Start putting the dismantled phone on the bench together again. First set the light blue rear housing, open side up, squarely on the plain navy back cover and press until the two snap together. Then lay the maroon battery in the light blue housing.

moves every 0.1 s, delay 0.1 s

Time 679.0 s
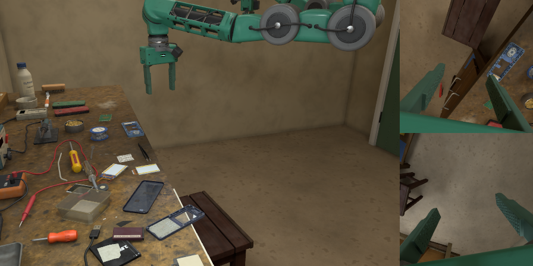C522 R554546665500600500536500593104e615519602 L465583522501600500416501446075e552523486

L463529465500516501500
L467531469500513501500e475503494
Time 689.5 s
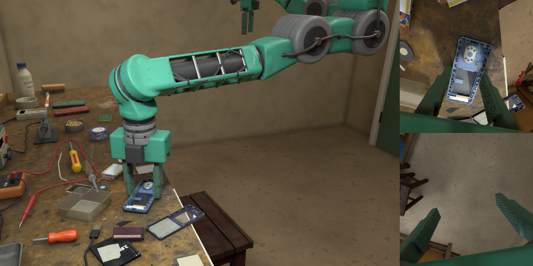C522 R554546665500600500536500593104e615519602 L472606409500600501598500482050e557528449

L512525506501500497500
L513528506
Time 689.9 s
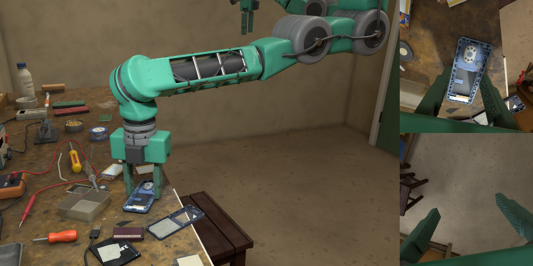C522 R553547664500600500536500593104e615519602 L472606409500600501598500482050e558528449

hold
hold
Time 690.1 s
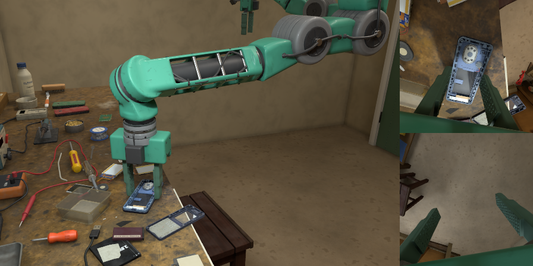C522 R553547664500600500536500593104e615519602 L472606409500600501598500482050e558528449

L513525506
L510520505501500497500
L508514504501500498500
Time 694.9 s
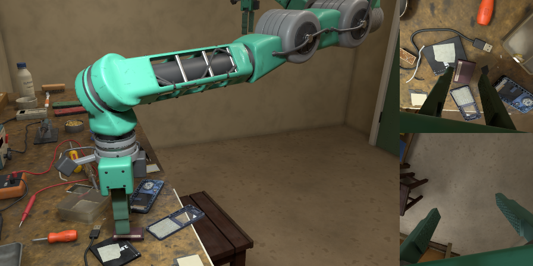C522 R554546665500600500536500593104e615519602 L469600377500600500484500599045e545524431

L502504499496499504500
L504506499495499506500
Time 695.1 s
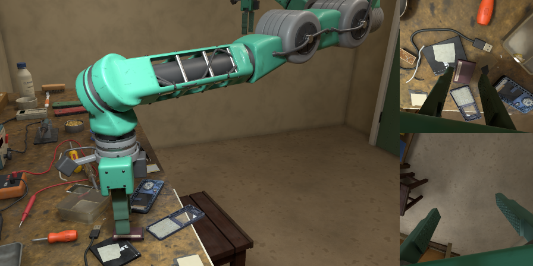C522 R554546665500600500536500593104e615519602 L469601377498600498484501599045e547525433

L504507499495499506500
L503506499495499506500
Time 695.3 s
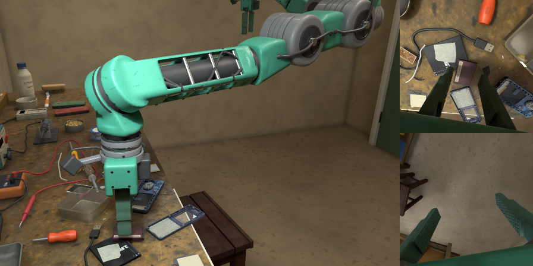C522 R554546665500600500536500593104e615519602 L470602376494600495483504598045e551529435

L501506499495499505500
L501509499
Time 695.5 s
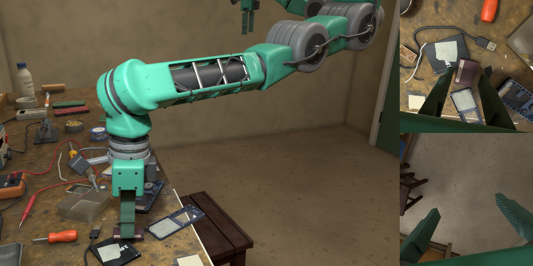C522 R554546665500600500536500593104e615519602 L470603376490599491482507598045e554532437

L500510499498500501500
hold
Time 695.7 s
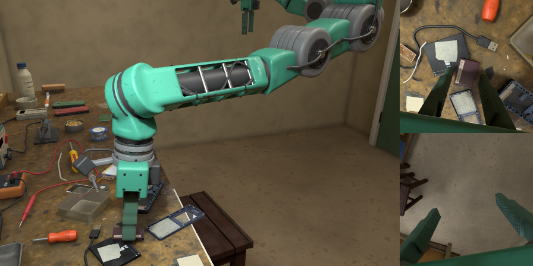C522 R554546665500600500536500593104e615519602 L471605376489599489481508598045e554533437

hold
L500500500
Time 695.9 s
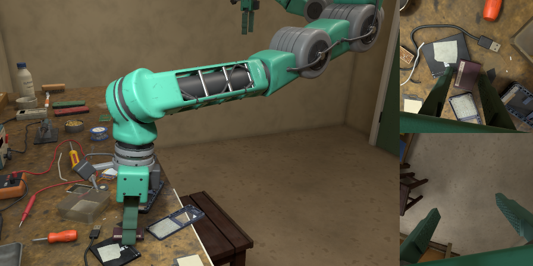C522 R554546665500600500536500593104e615519602 L471606376489599489482509598045e554533438

hold
hold
L500500500500500500486
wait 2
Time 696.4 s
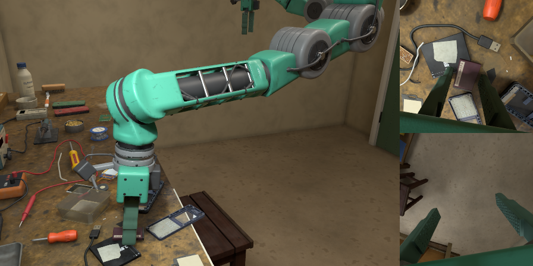C522 R554546665500600500536500593104e615519602 L470606376489599489482509598045e554533438

hold
hold
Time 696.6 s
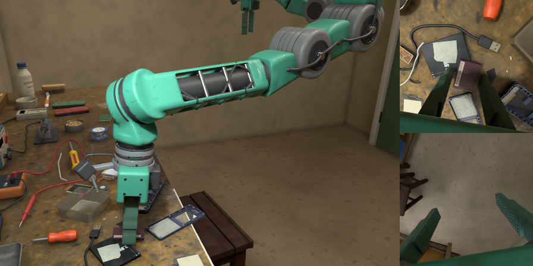C522 R554546665500600500536500593104e615519602 L470606376489599489482509598042e554533438

hold
hold
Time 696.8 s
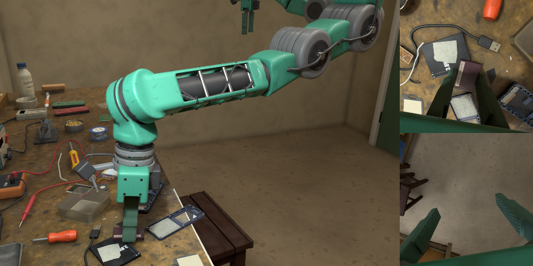C522 R554546665500600500536500593104e615519602 L470606376489599489482509598034e554533438

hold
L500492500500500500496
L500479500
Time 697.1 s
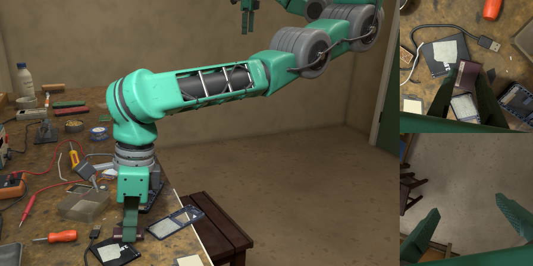C522 R554546665500600500536500593104e615519602 L471606376489599489482509598033e554533438

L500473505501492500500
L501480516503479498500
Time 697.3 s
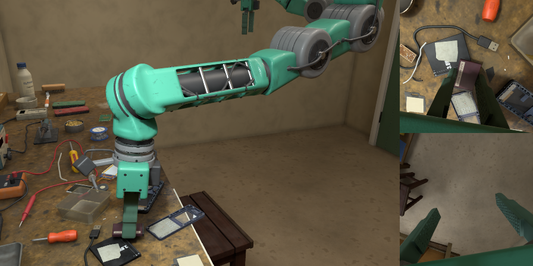C522 R554546665500600500536500593104e615519602 L471601376489599488481509598034e555532438

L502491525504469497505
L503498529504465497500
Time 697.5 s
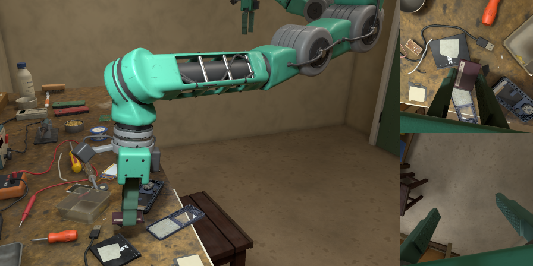C522 R554546665500600500536500593104e615519602 L471598380492599489464507593034e554532440

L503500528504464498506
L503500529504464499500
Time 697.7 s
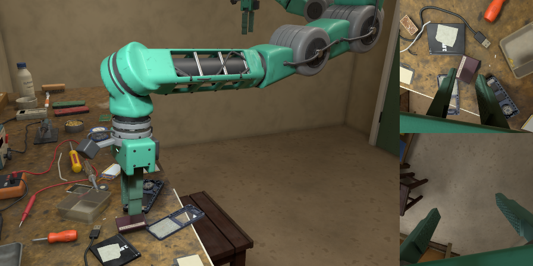C522 R554546665500600500536500593104e615519602 L471597386496599490443506582031e554533442

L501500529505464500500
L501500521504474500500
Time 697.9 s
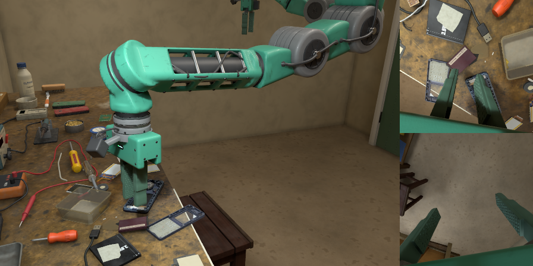C522 R554546665500600500536500593104e615519602 L472597391498600492424504565030e555535444

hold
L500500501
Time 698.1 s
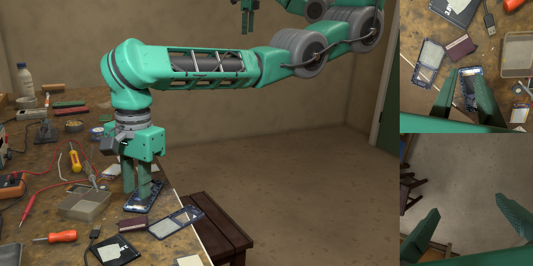C522 R554546665500600500536500593104e615519602 L472597395499600495415502552030e555535444

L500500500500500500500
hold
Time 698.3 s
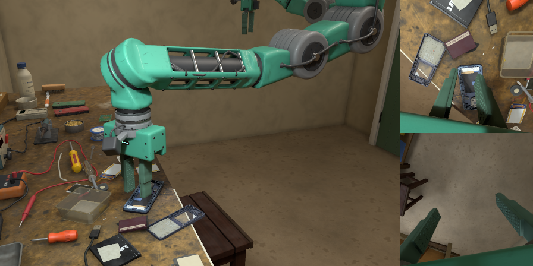C522 R554546665500600500536500593104e615519602 L472597395500600495414502552030e555535444

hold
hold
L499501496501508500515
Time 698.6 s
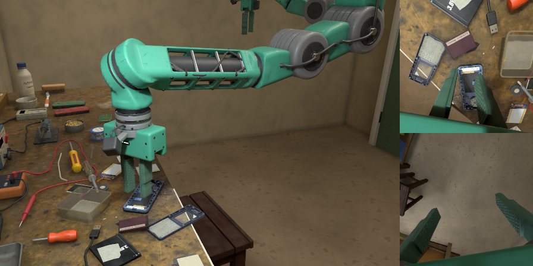C522 R554546665500600500536500593104e615519602 L472597395500600495414502552030e555535445

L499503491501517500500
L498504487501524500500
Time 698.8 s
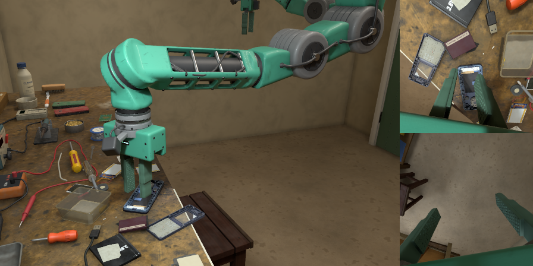C522 R554546665500600500536500593104e615519602 L472598394499600495418502557030e554534443

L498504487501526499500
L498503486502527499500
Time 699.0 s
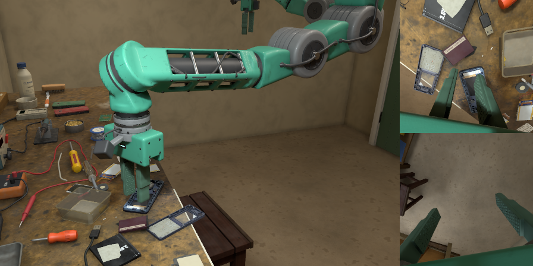C522 R554546665500600500536500593104e615519602 L472598392499600496426502567030e554534443

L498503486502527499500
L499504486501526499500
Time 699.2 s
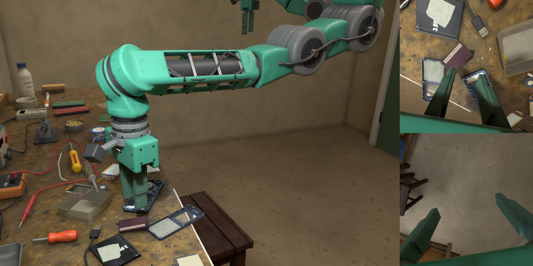C522 R554546665500600500536500593104e615519602 L471599389499600498444501583045e551531439

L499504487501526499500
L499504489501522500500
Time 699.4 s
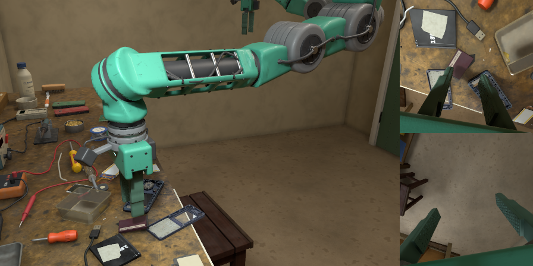C522 R554546665500600500536500593104e615519602 L471600387499600499456501590045e551530438

L498502491501516500500
L499502496500509500500
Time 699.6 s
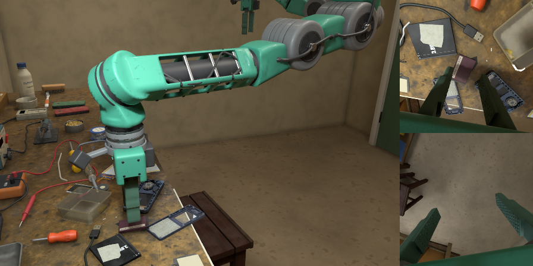C522 R554546665500600500536500593104e615519602 L470601384499600500474500597045e549528436

hold
hold
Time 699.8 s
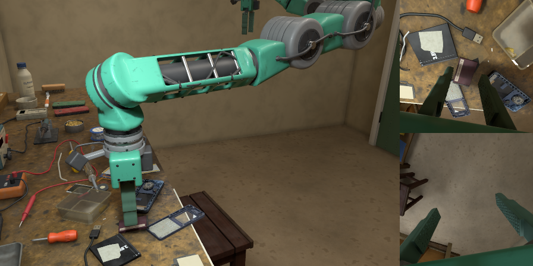C522 R554546665500600500536500593104e615519602 L470601383500600500479500598045e549528436

hold
hold
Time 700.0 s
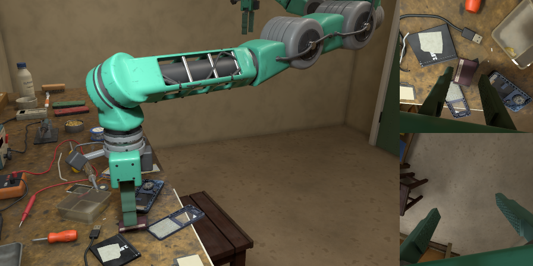C522 R554546665500600500536500593104e615519602 L470601383500600500479500598045e549528436

L502502500500501497500
L503505499500501494500
L503507499500502493500
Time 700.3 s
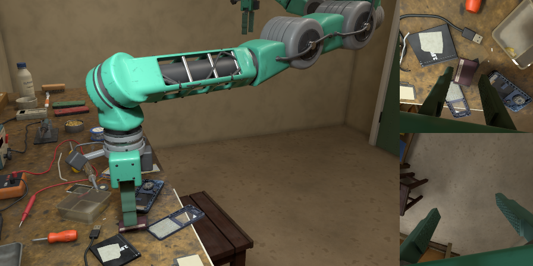C522 R554546665500600500536500593104e615519602 L471602383502600500480501598045e547527435

L503508500500502494500
L504510501500501496500
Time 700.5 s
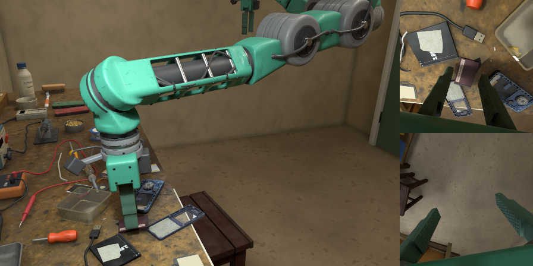C522 R554546665500600500536500593104e615519602 L471603383507600500481502598045e545525434

L502511501
L501507500
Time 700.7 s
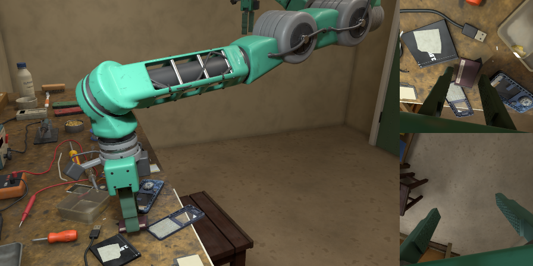C522 R554546665500600500536500593104e615519602 L472605383509600500481502598045e544525434

hold
hold
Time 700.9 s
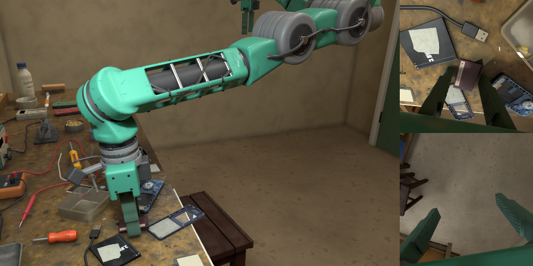C522 R554546665500600500536500593104e615519602 L472607383510600500481502598045e544525434

hold
L500500500500500500485
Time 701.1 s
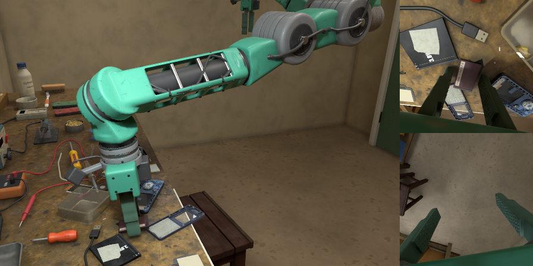C522 R554546665500600500536500593104e615519602 L472606383509600499481502598045e544525434

hold
hold
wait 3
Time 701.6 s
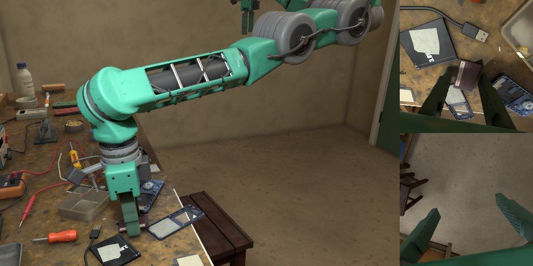C522 R554546665500600500536500593104e615519602 L472606383509600499481502598039e544525434

hold
hold
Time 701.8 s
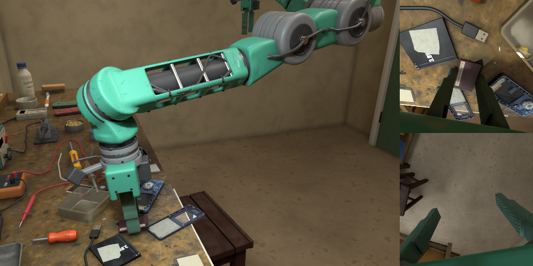C522 R554546665500600500536500593104e615519602 L472606383509600499481502598034e544525434

L500498500
L500486500500500500496
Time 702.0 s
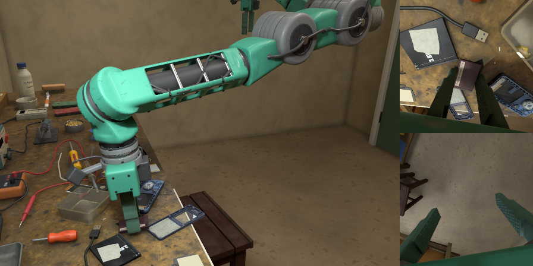C522 R554546665500600500536500593104e615519602 L472606383509600500481502598033e544525434

L500475501500497500500
L499475508500486501500
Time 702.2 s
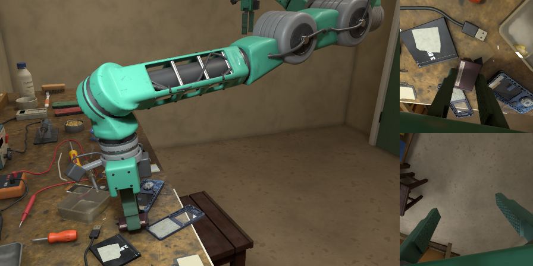C522 R554546665500600500536500593104e615519602 L472601383509600499480502598033e545525434

L500485517500474502500
L501495522500467502500
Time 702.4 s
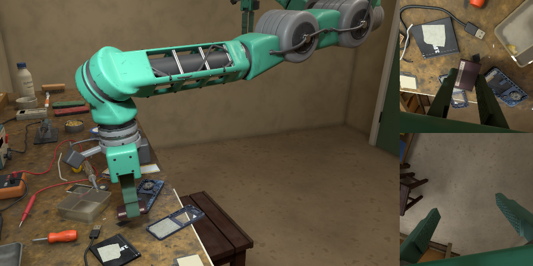C522 R554546665500600500536500593104e615519602 L472598386508600501464502593033e547526436

L501498523500465502500
L500500522499464502500
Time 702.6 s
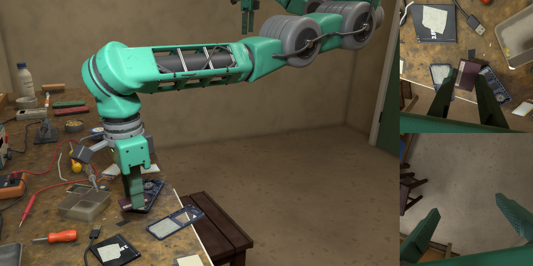C522 R554546665500600500536500593104e615519602 L472598391506600502443502582033e549529439

L499499522498464503500e512513514
L500501522498464502500
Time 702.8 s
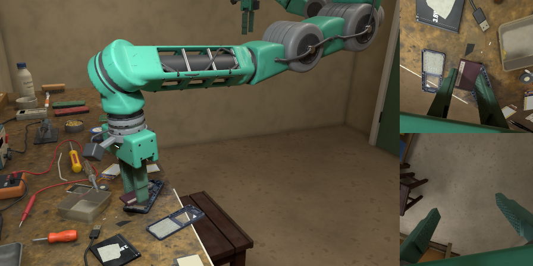C522 R554546665500600500536500593104e615519602 L472597395503600502424501565033e552532442

L500501521498465502500
L500503520498467502500
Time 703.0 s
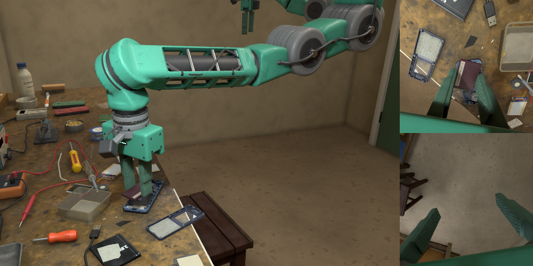C522 R554546665500600500536500593104e615519602 L472597399502600501410501544033e554534444

L501506519499471502500
L501512514499482501500
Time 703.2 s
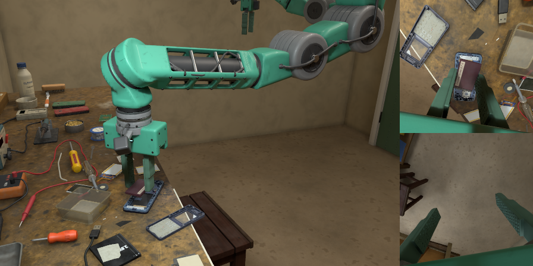C522 R554546665500600500536500593104e615519602 L472598402500600500404500529033e555536446

L500516509
L500512504
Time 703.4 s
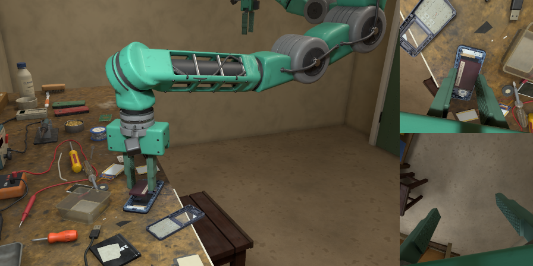C522 R554546665500600500536500593104e615519602 L472602405500600499402500518033e557539448

hold
hold
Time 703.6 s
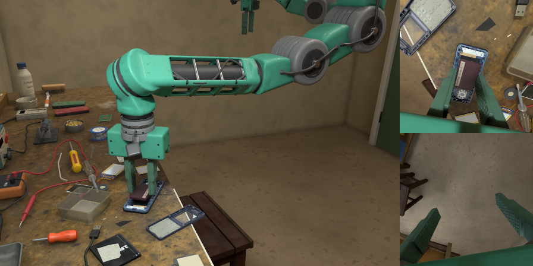C522 R554546665500600500536500593104e615519602 L472603406500600499402500519033e557539448

hold
L500503501
L500506502
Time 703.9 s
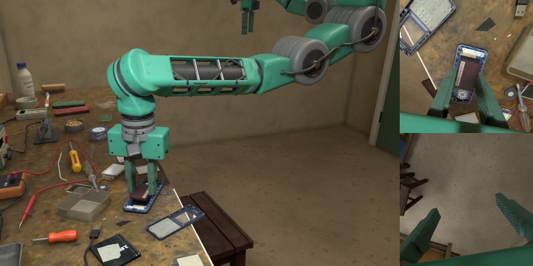C522 R554546665500600500536500593104e615519602 L472603406500600499402500519033e557539448

L500508502
L500506501500499500510
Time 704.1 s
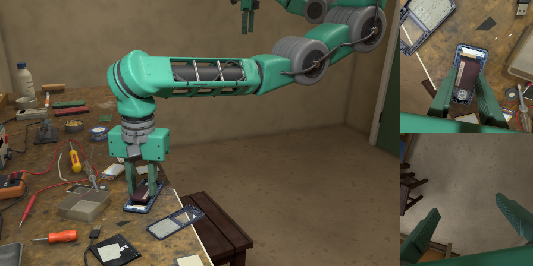C522 R554546665500600500536500593104e615519602 L472604406500600499402500519033e557540448

L500503500500499500505
hold
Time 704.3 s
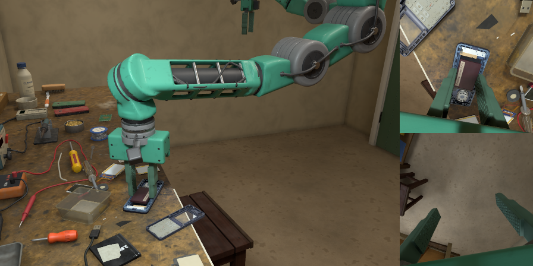C522 R554546665500600500536500593104e615519602 L472605406500600499402500518033e557540448

hold
hold
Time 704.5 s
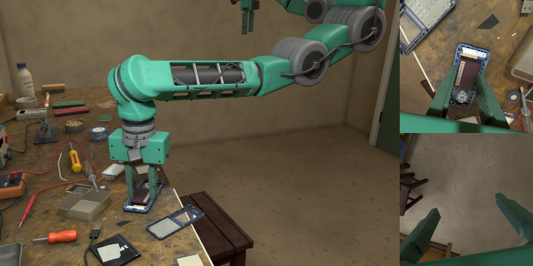C522 R554546665500600500536500593104e615519602 L472605406500600499402500518041e557540448

L500498500
L500492500500500500532
